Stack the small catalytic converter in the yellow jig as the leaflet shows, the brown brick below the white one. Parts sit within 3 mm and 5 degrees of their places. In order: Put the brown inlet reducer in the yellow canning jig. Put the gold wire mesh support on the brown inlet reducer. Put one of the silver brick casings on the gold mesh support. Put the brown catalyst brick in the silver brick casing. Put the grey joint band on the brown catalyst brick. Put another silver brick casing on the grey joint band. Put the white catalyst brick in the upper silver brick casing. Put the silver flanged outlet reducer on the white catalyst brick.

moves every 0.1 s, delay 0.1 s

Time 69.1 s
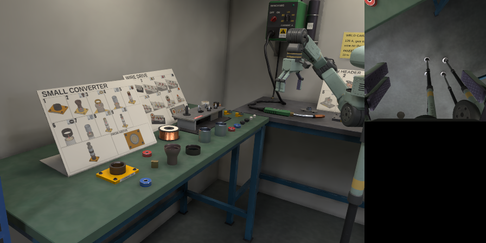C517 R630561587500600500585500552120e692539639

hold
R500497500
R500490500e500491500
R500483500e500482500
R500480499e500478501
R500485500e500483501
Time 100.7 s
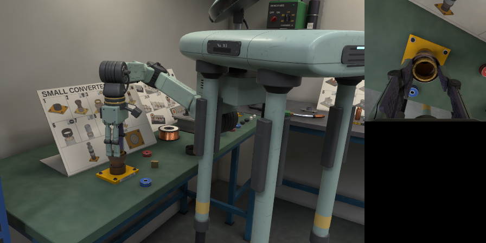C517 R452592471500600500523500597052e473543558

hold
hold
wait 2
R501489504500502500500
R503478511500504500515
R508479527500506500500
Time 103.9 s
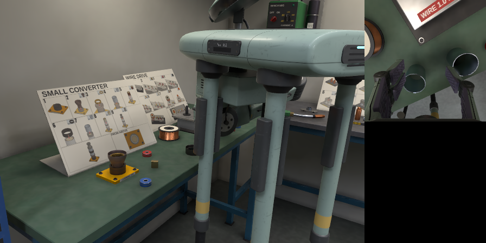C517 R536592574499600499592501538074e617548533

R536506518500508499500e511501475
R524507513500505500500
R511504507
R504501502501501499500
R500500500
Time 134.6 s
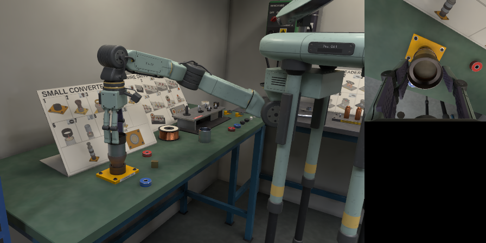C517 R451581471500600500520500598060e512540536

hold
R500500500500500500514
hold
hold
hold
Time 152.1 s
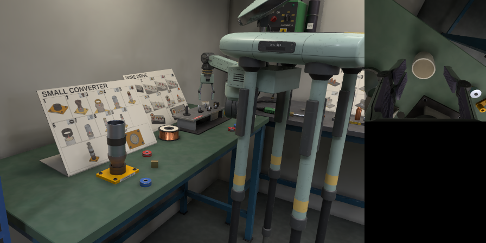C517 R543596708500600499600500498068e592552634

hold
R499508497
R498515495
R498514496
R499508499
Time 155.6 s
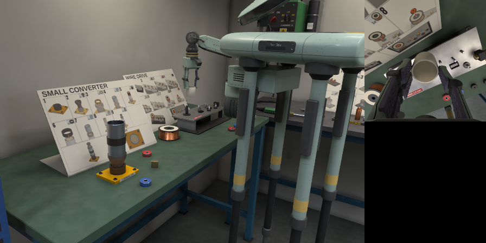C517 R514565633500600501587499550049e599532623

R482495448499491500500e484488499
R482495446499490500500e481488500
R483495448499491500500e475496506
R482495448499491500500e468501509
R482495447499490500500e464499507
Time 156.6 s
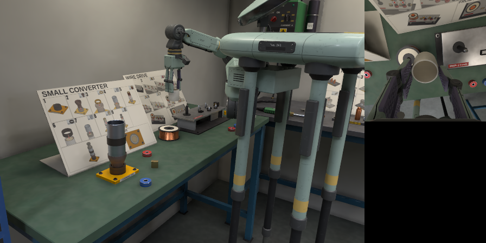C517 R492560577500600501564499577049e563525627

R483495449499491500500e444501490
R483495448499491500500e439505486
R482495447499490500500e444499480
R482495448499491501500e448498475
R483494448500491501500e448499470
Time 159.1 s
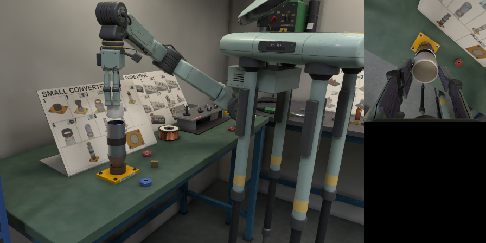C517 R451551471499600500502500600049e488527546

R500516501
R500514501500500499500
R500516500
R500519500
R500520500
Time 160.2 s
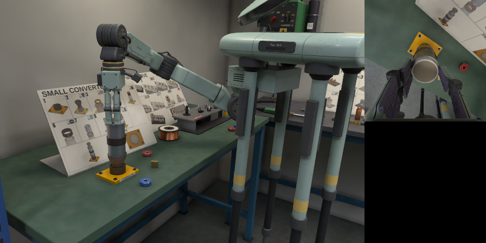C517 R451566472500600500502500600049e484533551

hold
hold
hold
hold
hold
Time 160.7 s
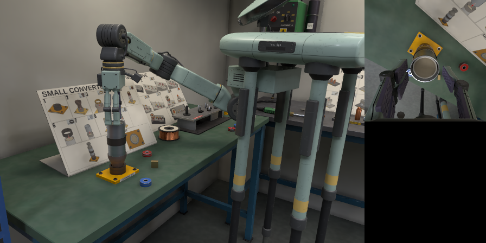C517 R451566472500600500502500600063e484533551

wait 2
R501487502500501500500
R503476507500502500503
R509476524500503500500
R515486542500504500500
R517494551500506500500
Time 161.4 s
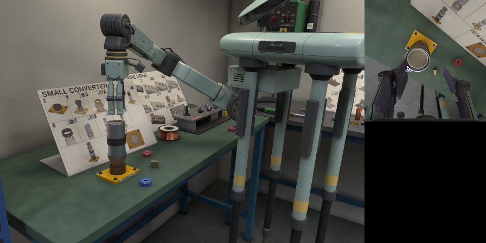C517 R456557481500600499506501600066e487529560

R519499552501506500500
R519501551501505499500
R519501553500505499500
R519501553500505499500
R520501553501505499500
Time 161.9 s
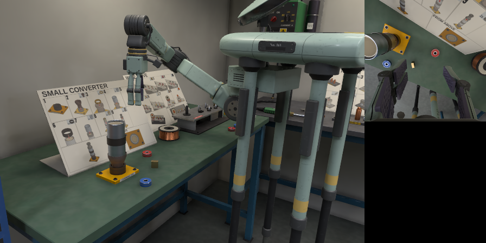C517 R467557508499600499516501599066e496529588

R519502553501505499500
R518502553501506499500e527507546
R518502553501506499500e529508544
R518502553501505499500e530512542
R517503554500505499500e539507541
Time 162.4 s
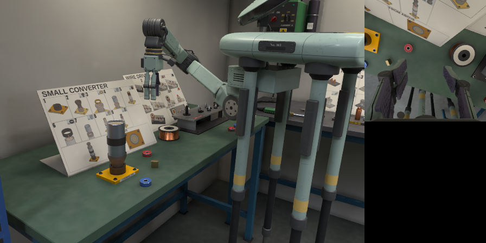C517 R478558536499600500525501597066e511534611

R516503554500505499500e546503539
R516502553501505499500e551499534
R515503553501505499500e553501530
R515504554500505499500e556502527
R515504554500506499500e557501522
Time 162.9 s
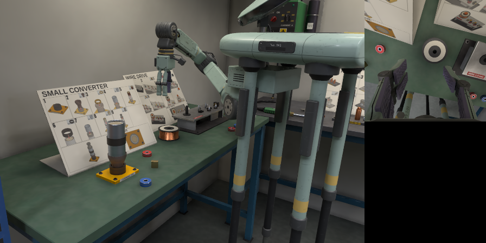C517 R488560564499600499534501594066e540536628

R515503554501506499500e559498516
R514503554501505500500e554502512
R513504552501505500500e552501507
R513505554501505500500e553497502
R513504553500505500500e548498499
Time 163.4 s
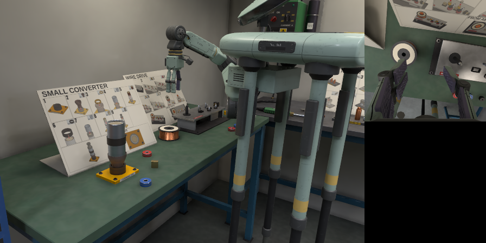C517 R497562592500600500543501590066e570536633

R513504554500505499500e543498496
R513505554501505499500e537499495
R513504554501506500500e529505497
R512504552501505500500e525502496
R512505553501505500500e524497493
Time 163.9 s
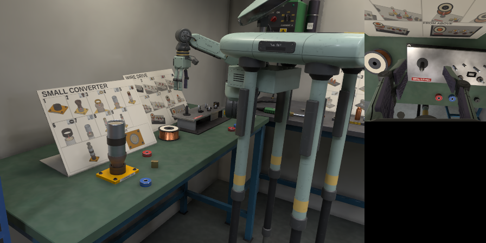C517 R505564621500600499552501586066e589537630

R512505553501505500500e517501496
R511504553501505500500e511507500
R511505553501505500500
R511505553501505500500
R511506554501506500500
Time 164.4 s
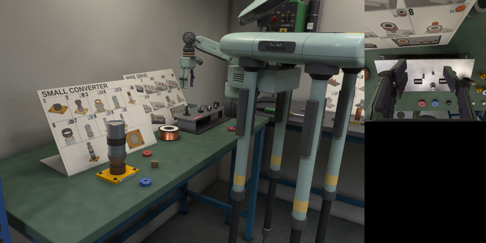C517 R514567649500600499560501580066e594540629

R511506554501506500500
R509507553501505500500
R508508554501505500500
R504511553501505500500
R501515553502505500500
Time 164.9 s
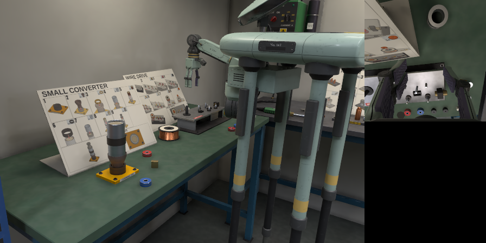C517 R520571677500600498567502574066e590544632

R493522549502505500500
R485528542501505500500
R475534530501505500500
R468537519502505499500
R469532508
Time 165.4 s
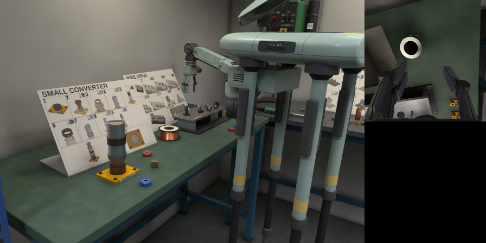C517 R513586697500600499574501567066e575550637

R476522502502502500500
R486511499501501501500
hold
hold
hold
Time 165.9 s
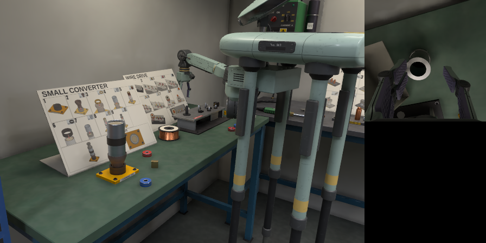C517 R507592698500600500575500566066e571553638

R496506493
R494512488
R496517491
R498518496
R499512499
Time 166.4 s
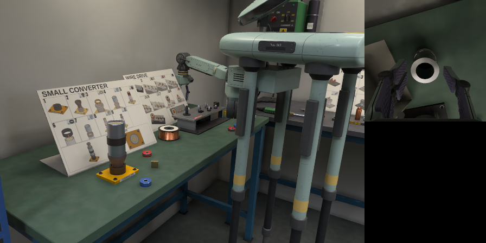C517 R505598695500600500575500566066e573557639

R500504500
hold
R500500500500500500475
R500500500
hold
hold
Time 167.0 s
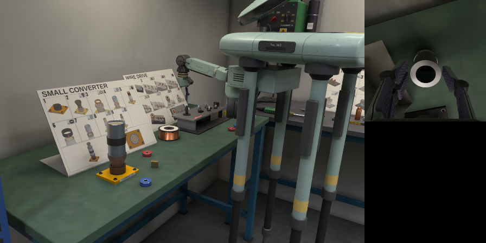C517 R505599695500600500575500566056e574557639

hold
hold
hold
hold
R500486500
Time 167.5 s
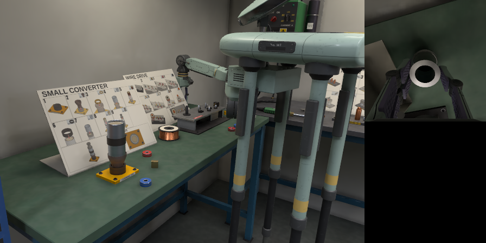C517 R505599695500600500575500566050e574557639

R502472500
R509460495500499500500
R518456488500498500500
R528460480500497500500
R533467472500496500500
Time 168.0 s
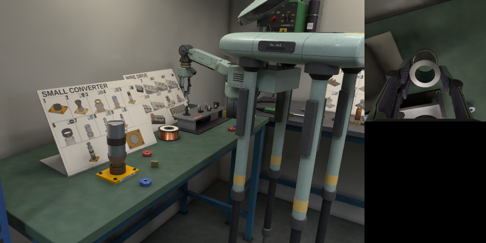C517 R512580690500600501573500568050e579548636

R531473465499495500500
R526475458499494499500
R514480452499493499500
R504483448499493499500
R496487446499494500500
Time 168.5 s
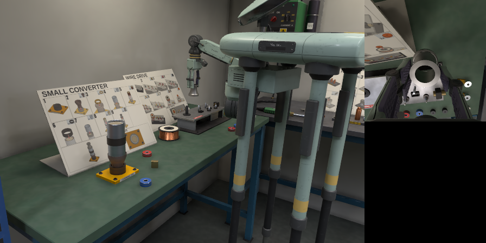C517 R521569666500600501565499576050e596543630

R491489447499494500500
R486491446499494500500
R484492446499494500500e494490498
R483493447499495500500e491488498
R483493448498495500500e488489499
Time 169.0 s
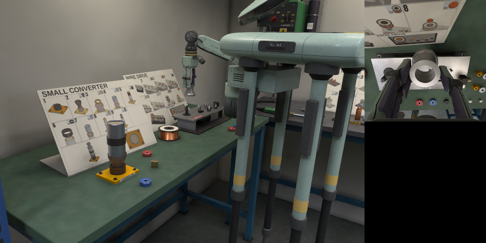C517 R513564639500600501557499582050e595538628

R482493447498494500500e484488499
R483493448499494500500e483486498
R484493447500494500500e480485498
R484493446500494500500e478484497
R484493447499495500500e476483496
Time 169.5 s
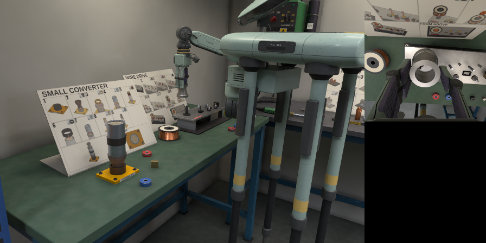C517 R503560611500600501548499588050e586530627

R484493446499495500500e474482494
R484493447499494501500e466490498
R484493447499494501500e460496500
R483493446499494500500e453498499
R483493447499495500500e449499496
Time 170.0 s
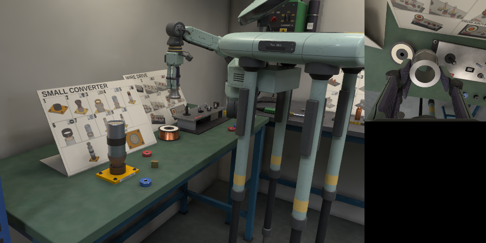C517 R493557583500600501538499592050e566524626

R483493447499495500500e445502494
R484493447499494500500e447498488
R484494448499494500500e447498483
R484494449500495501500e444502480
R483493449500495501500e446501475
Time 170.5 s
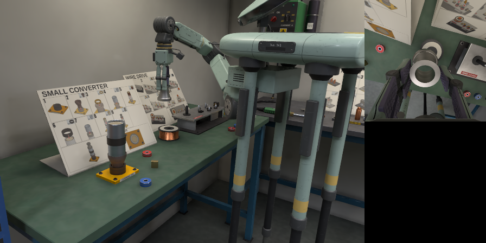C517 R483553555500600501529499596050e536524620

R483493448499494500500e454495469
R484493448499494500500e455498466
R484493448500494501500e458498462
R483493448500494501500e459500459
R483493447499495501500e461502456
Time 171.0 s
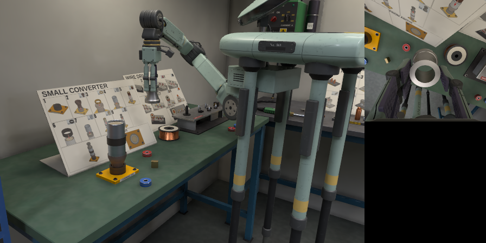C517 R472550528501600501518499598050e511522601

R484494448499495501500
R484494447499494500500
R483494447500494501500
R483496448500495501500
R483497448499495501500
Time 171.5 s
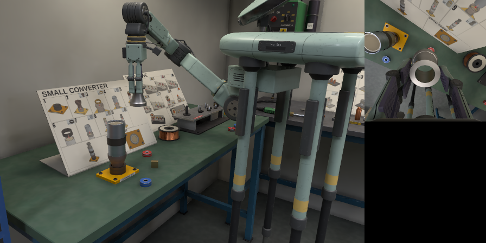C517 R462547500501600501509499600050e496521575

R483498448499494501500
R483499449499494501500
R484501451499495501500
R487505461499496501500
R491507475499497501500
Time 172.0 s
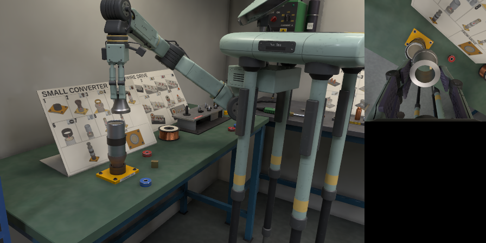C517 R453547474501600501499499600050e490523548

R494504488
R497501497
R499500501500500501500
hold
hold
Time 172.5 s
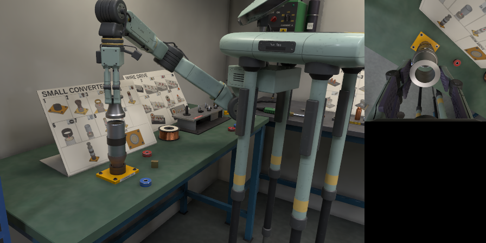C517 R451549471500600500498500600050e489524545

R500505500
R499511501
R499513501
R500511500
R500509500
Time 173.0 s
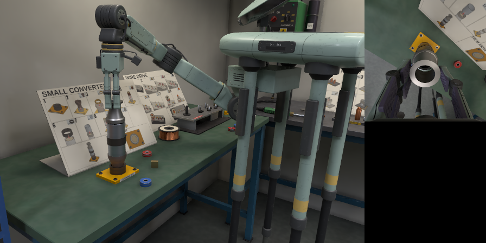C517 R451554471500600500498500600050e488526547

R500508500
R500505500
hold
hold
R500500500500500500514
